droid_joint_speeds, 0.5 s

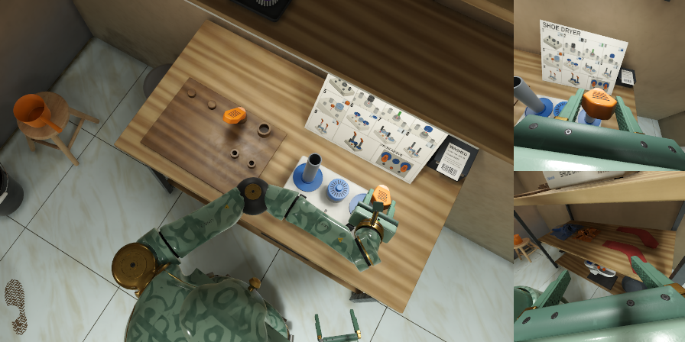R joints -25 20 3 83 132 -53 71, 287 -258 702, 68 63 -37, 70 -71 5, 110. L joints 97 -15 -90 71 71 -114 -51, 572 -132 1125, 84 11 -54, 12 -99 -1, 54. Torso joints 355. Base. Camera 148 -31 2266, 24 18 -95, 60 -80 0

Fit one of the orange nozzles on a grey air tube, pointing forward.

[0.00, 0.00, 0.00, 0.00, 0.00, 0.00, 0.00, 0.00, 0.00, 0.00, 0.00, 0.02, 0.01, -0.02, 0.02, 0.60, 0.000, 0.000, 0.000, 0.000]
